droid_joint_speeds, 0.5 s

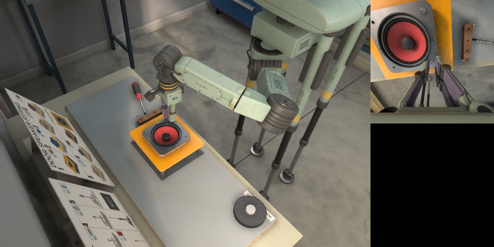R joints -51 104 70 112 69 103 -56, 642 -54 111, 0 0 -100, -17 -99 0, 13. Torso joints 607. Base. Camera 1057 568 921, -40 -52 -75, -79 61 0

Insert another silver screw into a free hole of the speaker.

[-0.02, 0.15, 0.01, -0.04, -0.11, -0.06, 0.07, 0.89, 0.001, 0.000, 0.000, 0.000]
